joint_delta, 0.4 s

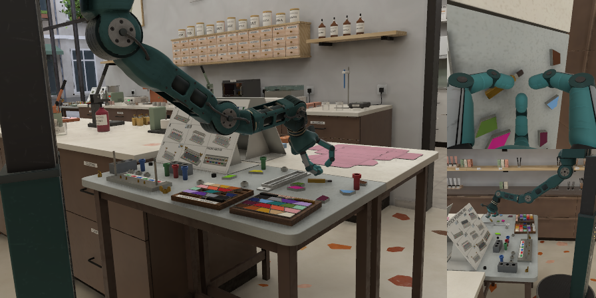R joints -11 46 52 21 -70 86, 721 110 42, 50 -26 -83, -3 -96 28, 24, tips 0 -21 136, 18 10 136, -18 10 137. Torso joints 687. Base. Camera -48 -967 362, 36 92 -18, 93 -37 -5

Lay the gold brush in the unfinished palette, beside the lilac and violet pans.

R499503487501509497501t500500500i500500501m500500500 B500500500
